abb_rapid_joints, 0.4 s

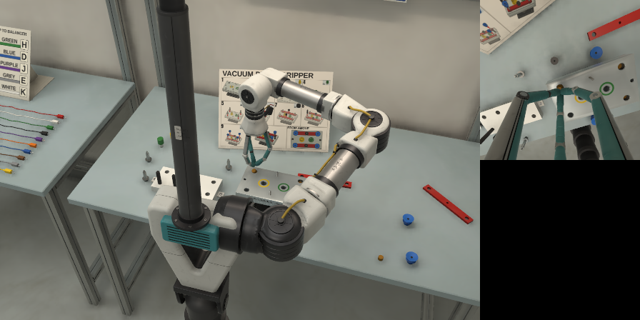R joints 105 30 -94 99 -80 90 31, 485 -25 127, 0 0 -100, -79 -62 0, 0, tips 0 -5 200, 6 3 200, -5 4 200. Torso joints 310. Base. Camera -656 -327 1246, 70 22 -68, 28 -96 -2
MoveAbsJ [105.4,29.8,-94.4,98.7,-80.1,89.9,30.5], vmax, fine, tool0;
g_MoveTo 0.0;
Set_thumb [0.0,-4.5,199.8];
Set_index [5.6,3.4,199.8];
Set_middle [-4.7,3.5,200.1];
Set_torso [310.2];
Set_base [0.0,0.0,0.0];

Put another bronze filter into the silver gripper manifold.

g_MoveTo 144.9;
Set_thumb [0.0,-86.2,202.7];
Set_index [70.4,40.7,203.5];
Set_middle [-72.5,42.1,203.3];
